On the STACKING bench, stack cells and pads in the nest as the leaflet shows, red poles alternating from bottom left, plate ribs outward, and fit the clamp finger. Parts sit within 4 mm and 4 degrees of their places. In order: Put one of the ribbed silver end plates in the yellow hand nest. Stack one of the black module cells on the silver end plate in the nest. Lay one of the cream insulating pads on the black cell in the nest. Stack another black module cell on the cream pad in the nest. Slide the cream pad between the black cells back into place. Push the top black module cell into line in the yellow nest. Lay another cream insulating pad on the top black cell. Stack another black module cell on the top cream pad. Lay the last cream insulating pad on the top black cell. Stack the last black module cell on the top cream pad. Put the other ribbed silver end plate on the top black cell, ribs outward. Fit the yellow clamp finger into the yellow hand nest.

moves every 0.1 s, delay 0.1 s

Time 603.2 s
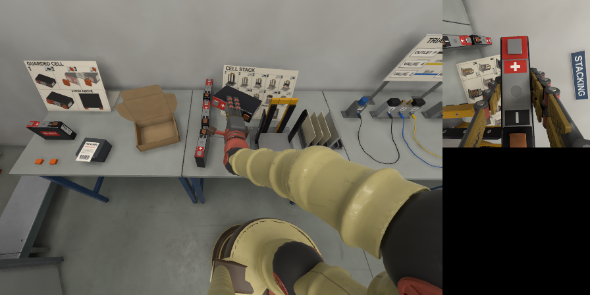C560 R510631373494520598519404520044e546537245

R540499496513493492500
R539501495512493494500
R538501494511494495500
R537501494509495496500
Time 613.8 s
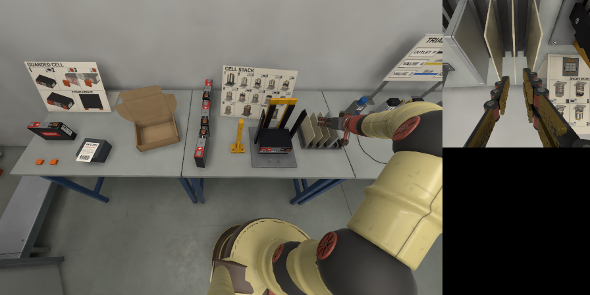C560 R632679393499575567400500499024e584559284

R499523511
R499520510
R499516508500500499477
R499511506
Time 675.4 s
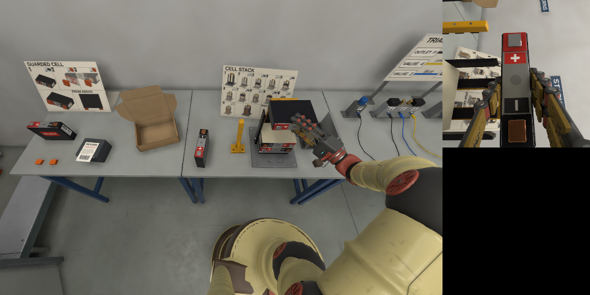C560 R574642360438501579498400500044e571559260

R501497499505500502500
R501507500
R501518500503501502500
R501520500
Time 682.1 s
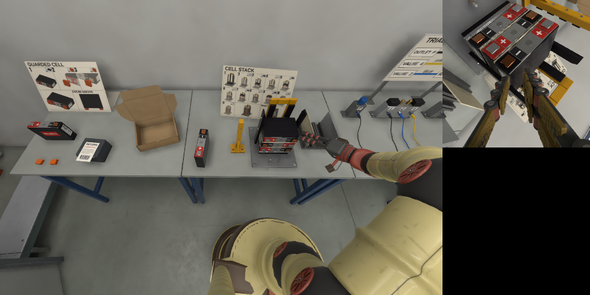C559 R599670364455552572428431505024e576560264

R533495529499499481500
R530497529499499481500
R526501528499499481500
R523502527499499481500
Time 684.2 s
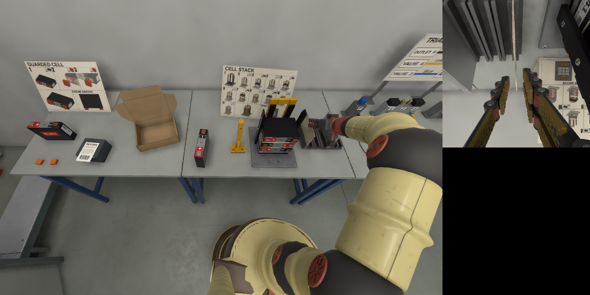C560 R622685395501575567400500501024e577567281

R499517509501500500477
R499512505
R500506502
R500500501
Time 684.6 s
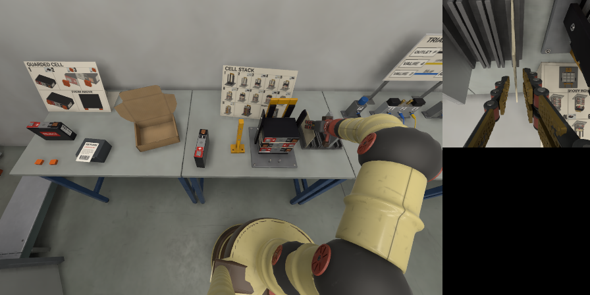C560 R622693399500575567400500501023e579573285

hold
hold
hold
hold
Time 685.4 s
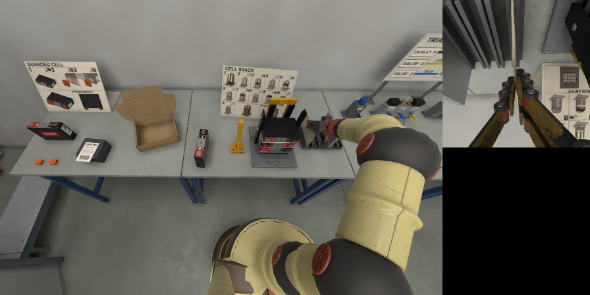C560 R622692399501574567400500501002e578572285

R506460509502503508500
R510459515503504513500
R512461518505505516500
R512463518507506517500
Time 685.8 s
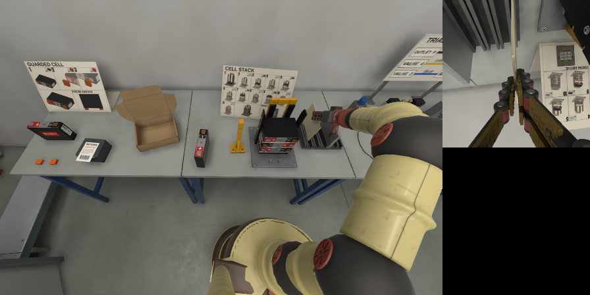C560 R625676403496572569401490505002e581564286

R511464515508507517500
R508465511509507516500
R506466509510507515500
R504470507510508514500
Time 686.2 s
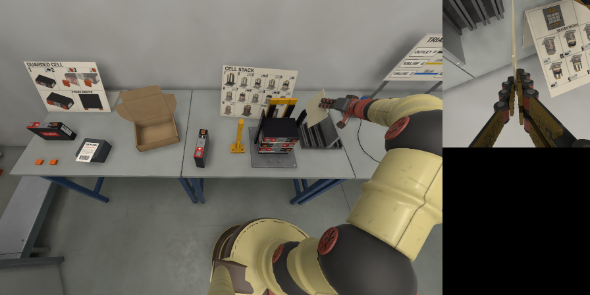C560 R629662410486562577407465512002e585562286

R503472505510509514500
R501474502511509514500
R500475500511508514500
R499477498511508514500
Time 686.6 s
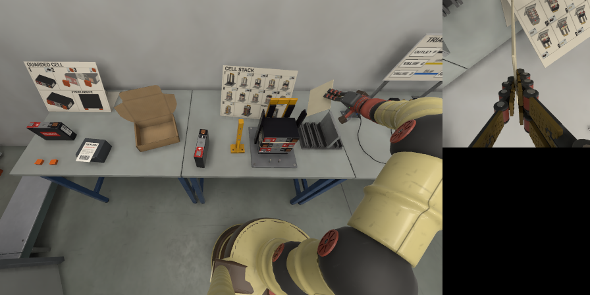C560 R631651412484547587419444516002e585562283

R498478496511509513500
R495481494512509513500
R493482492512509513500
R492484489511509513500
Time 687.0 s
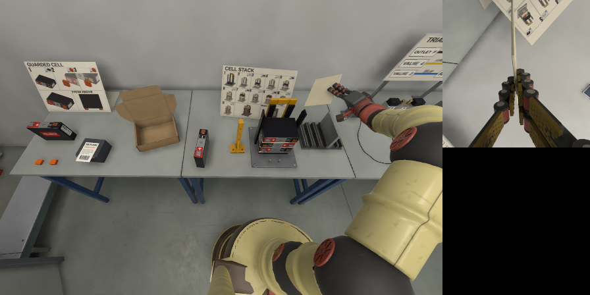C560 R631642411488529595433427514002e583562280

R490484488511509513500
R488486486511509512500
R486488484511510512500
R484490481511510512500
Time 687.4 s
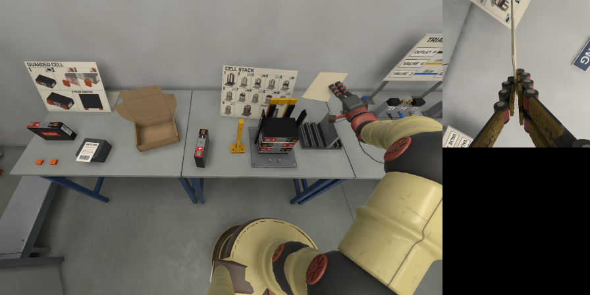C560 R627636407498512599450414510002e578561275

R482492478511510513500
R480494476511510513500
R477496474510510512500
R473499470509511512500
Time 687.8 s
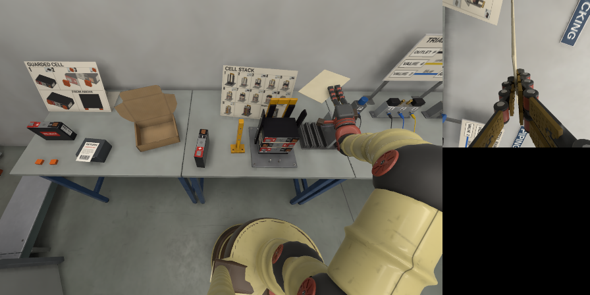C560 R621633398513497599468405501002e570561269

R470502467509512512500
R465505465508513511500
R462508464506513511500
R460512464504513510500
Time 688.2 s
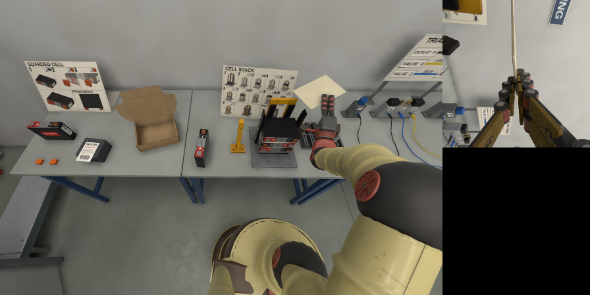C560 R609635385531489594485401494002e559560261

R459514466502512508500
R460516470500512506500
R461516474498512505500
R463517478497511504500
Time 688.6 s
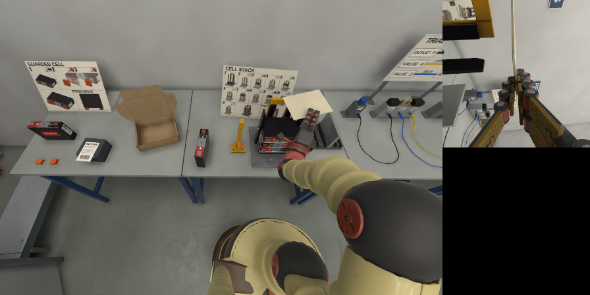C559 R592641371550492586496400493002e551559256

R464517482496510502500
R467515487495509501500
R472512491496508501500
R483506495498505501500
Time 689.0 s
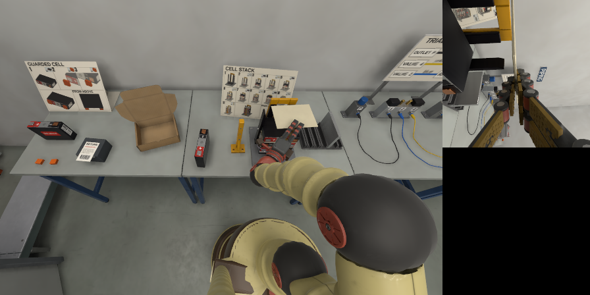C559 R577649362564499577499400499002e544559259

hold
hold
hold
hold
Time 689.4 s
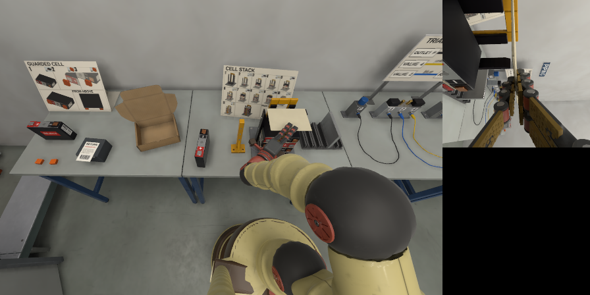C559 R573651361567501574500400501002e542560260

hold
R500498501
R501498501
hold
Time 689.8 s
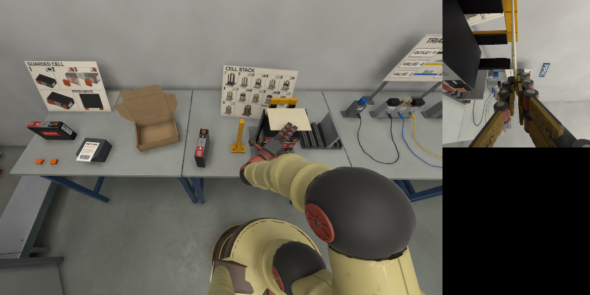C559 R573651361567501574500400501002e542560261

hold
hold
R503504498
R504509497
R503513497
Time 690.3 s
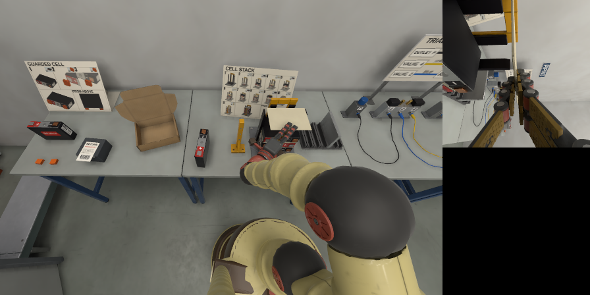C559 R573652362567501574500400501002e542560261

R501514499
R501520499
R501527498
R501535498
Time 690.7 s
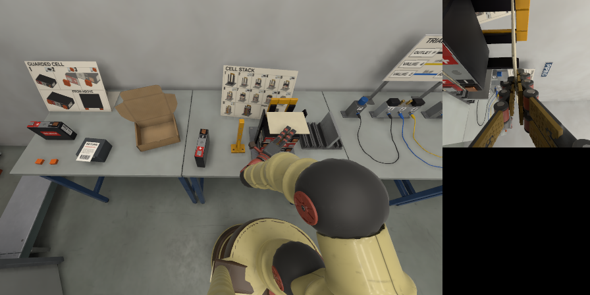C559 R574659362567501574500400501002e540564267

R500538499
R500531499e492522526
R501518498e494513519
R501509498e496506513
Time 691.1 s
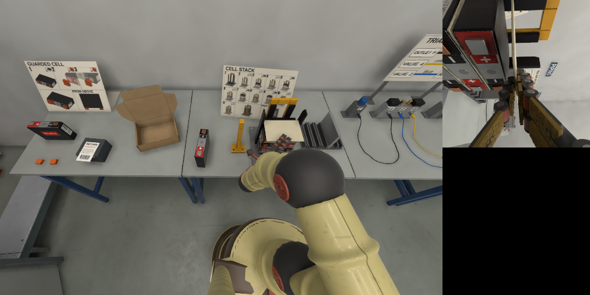C560 R573674361567500574499400501002e537575277

R501505498500500500513e496504511
hold
R501500499
hold
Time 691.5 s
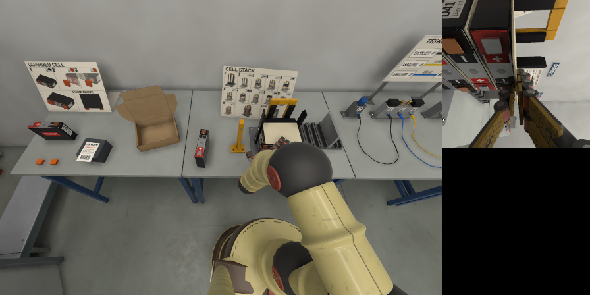C560 R573678361567500574500400501002e536578281

hold
hold
hold
hold
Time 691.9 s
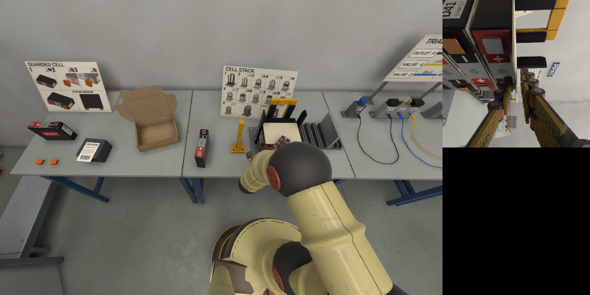C560 R574678361567501574500400501019e536578282

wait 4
R502499498
R502499497
Re497497507
Re497497507
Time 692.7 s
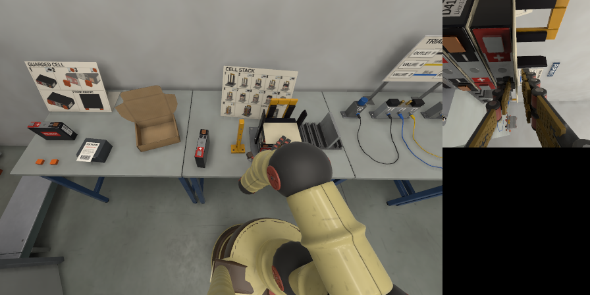C560 R574678361567501574500400501019e536578281

hold
R500498498
R501498491
R501498484
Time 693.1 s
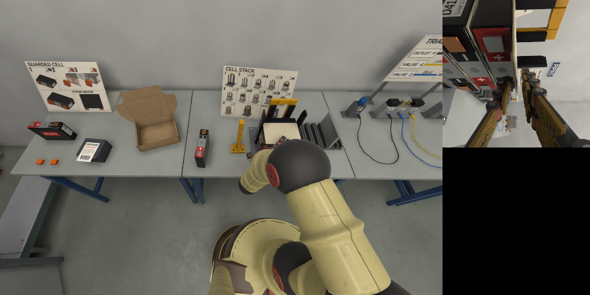C560 R574678360567501574500400501019e535577282

R501498479
R501497479
R499492483
R498488489
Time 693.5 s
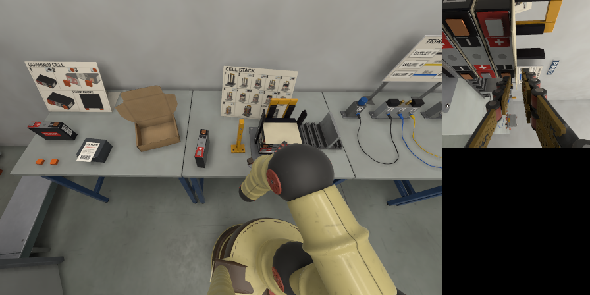C559 R574678353567501574500400501019e535576280

R498488496
R499492503
R500496510
R500498514
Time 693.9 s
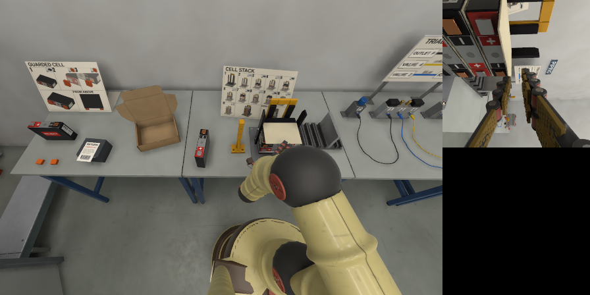C559 R573674352567501574500400501019e535573277

R500499516
R500498517
R501498515
R501499512
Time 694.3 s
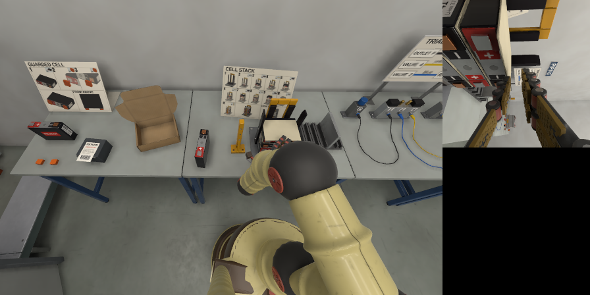C560 R572674360567500574499400501019e535574279

R500499507
R500498504
R500498498
R501498493
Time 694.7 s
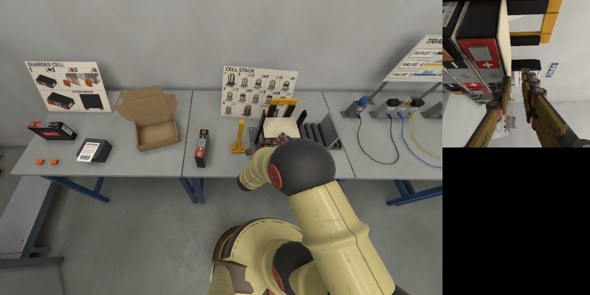C560 R572674363567501574500400501019e535574281

hold
hold
R501499499
Re494496514
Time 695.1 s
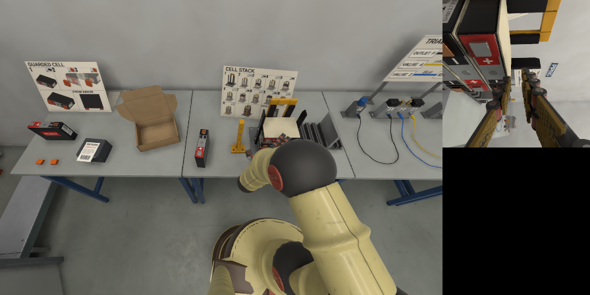C559 R572674361567501574500400501019e535574281

hold
hold
R501498487
R500498476500500502500
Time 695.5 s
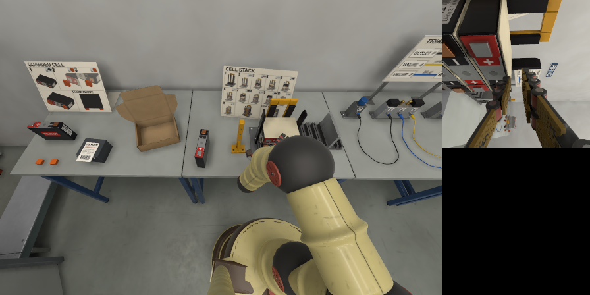C560 R572674361567501574500400501019e535573282

R498500472499501507500
R495501474499502513540
R488501478499503517540
R481500483498503519540
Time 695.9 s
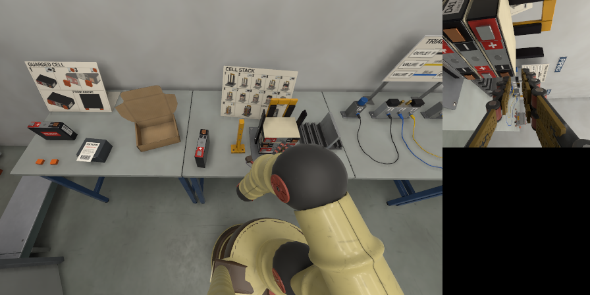C559 R570675350567510573512401502019e534568275

R474498488498503520540
R469496491499503520540
R463495494499503519540
R458495497499502519533
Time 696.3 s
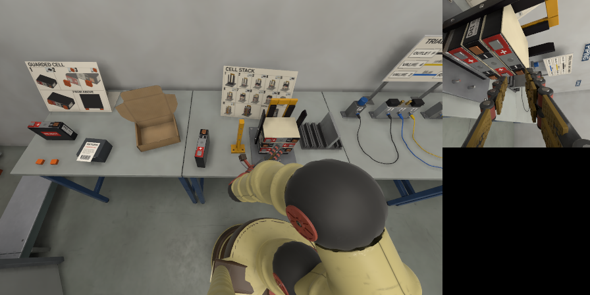C559 R558674345564530570539408503036e535559263

R455494500499502520500
R453494502499502520500
R450493504498502520500
R447494506498502520500
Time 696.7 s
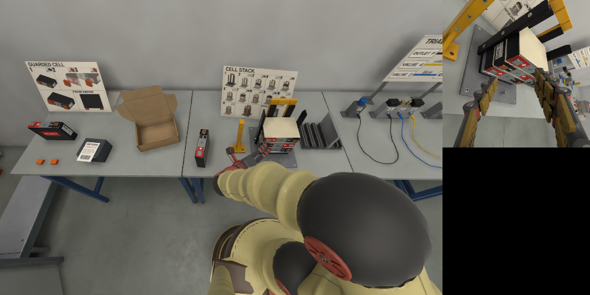C559 R539673346556547568563422502065e536552256

R445494507499502520500
R445494508499502520500
R445495510499502520500
R444496511499502520500
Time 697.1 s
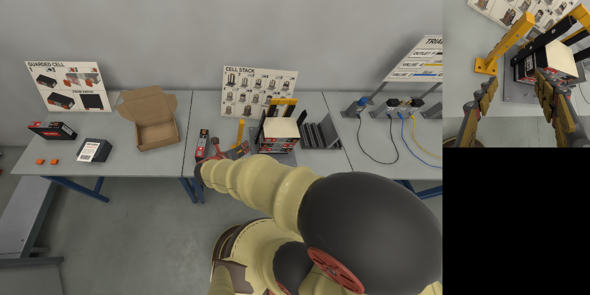C559 R516671349543562565582443501065e534549254

R445498512499503519500
R445499513499503519500
R447502513499503520500
R450505514499503520500
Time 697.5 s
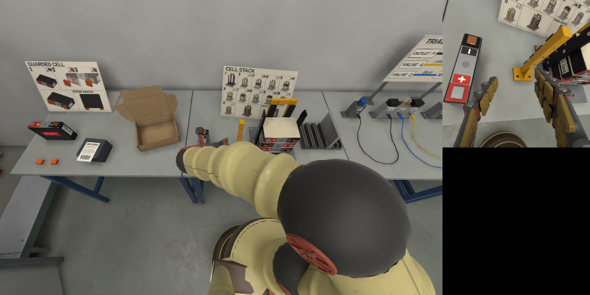C559 R493671354528573563594466497065e530548258

R457510514499504519500
R465514513499504518500
R476517511499504516500
R486517509499504513500
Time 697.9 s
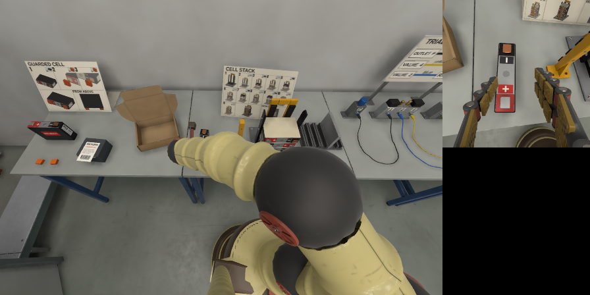C560 R476677360513579560599491491065e524551263

R494510504499502508500
hold
R500497499
hold
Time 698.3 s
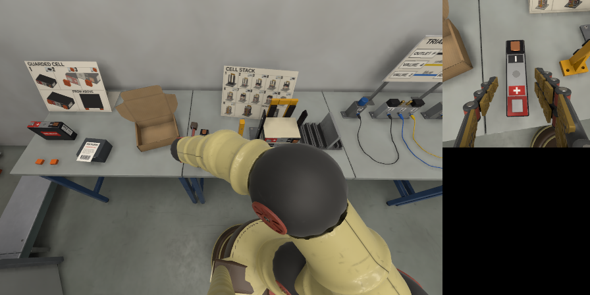C560 R474681362507581559599500488065e523554266

R501501500
R501509504501500500500
R502517508
R503523510
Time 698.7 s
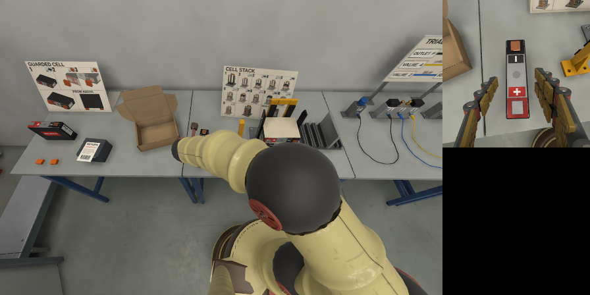C559 R474683363507580559599500488065e522555267

R502524511
R502524509
R502520508501500501460
R502513505501500501460
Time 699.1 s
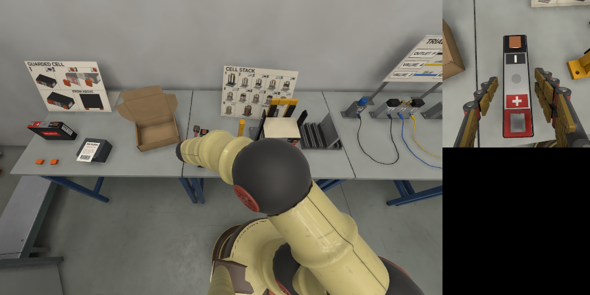C560 R474694368507580559599500488065e518562273

R502507502501500500460
R501502500
R500499499500500500460
R500498499500500500460
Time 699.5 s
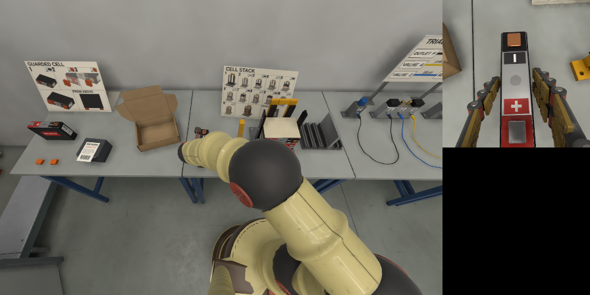C560 R475698370507580560599500488053e517565275

R501498499500500500460
R501498499500500500490
R501498499500500500490
R501498499500500500490
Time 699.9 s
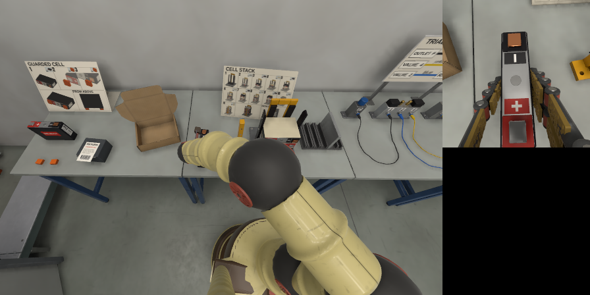C560 R475698370507580560599500488045e517565275

hold
hold
R501487499
R501475500500499499500
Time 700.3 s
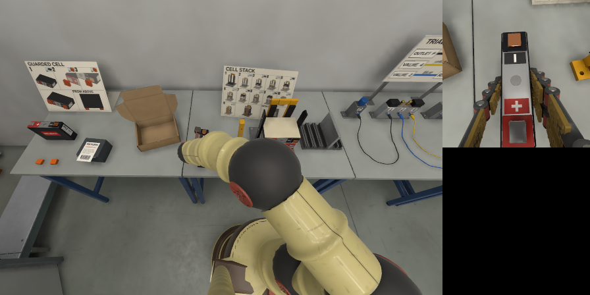C560 R475698369507580560599500488044e517565275

R499463504501496495500
R497456508502493490500
R496452508501491486500
R496453510502490486500
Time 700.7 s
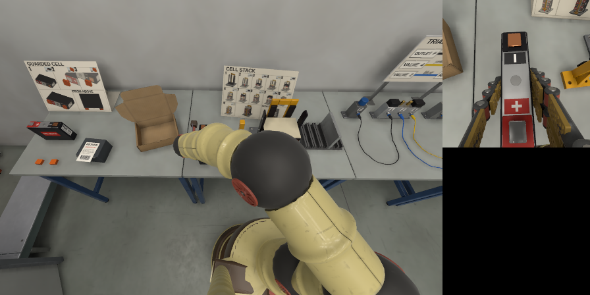C560 R475687371512580559599489495044e518559273

R497456511503489486500
R500460511503489485500
R501461510503490485500
R501464509504490485500
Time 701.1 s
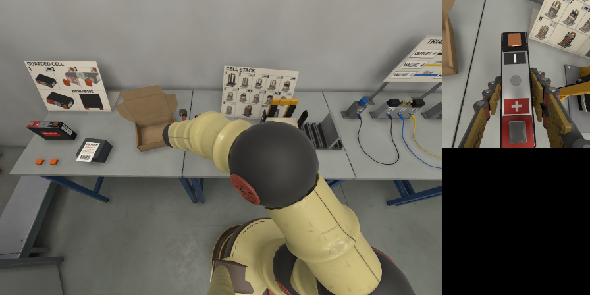C560 R475672375520576562594467510044e517553272

R503466507504490484500
R504467506504490484500
R505467506505490485500
R507469506506489485500
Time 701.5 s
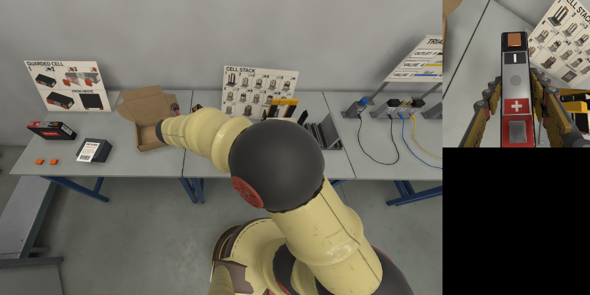C560 R476660379526568569582447521044e517550271

R509471505506490484500
R510472504507490484500
R510473503507490485500
R512476503507490485500
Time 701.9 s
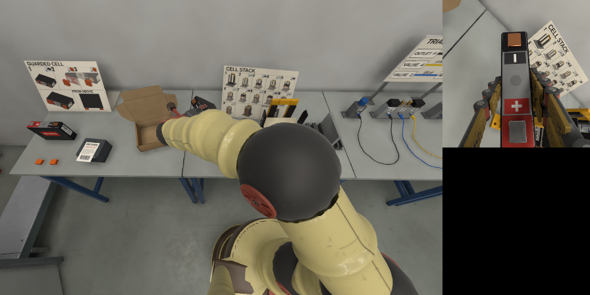C560 R479651382527555579565429528044e520548268

R515476503508491485500
R516477502509491485500
R518479501510490486500
R519481499510490486500
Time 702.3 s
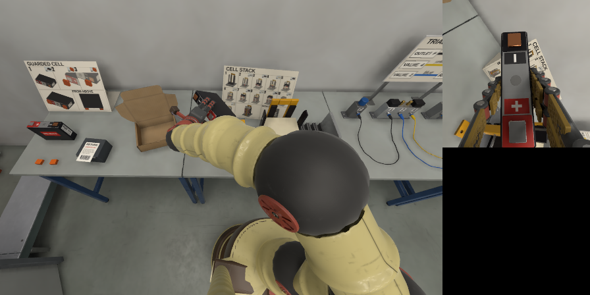C560 R485643384523542588545415528044e524547265

R522482498511490487500
R524482498511491487500
R527485497511490488500
R530487496512490488500
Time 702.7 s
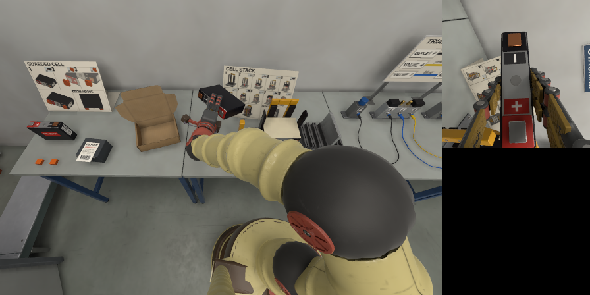C560 R494638385513526596525406522044e531547260

R534489494512490489500
R537490493512490490500
R540492492512490491500
R542495490512490492500
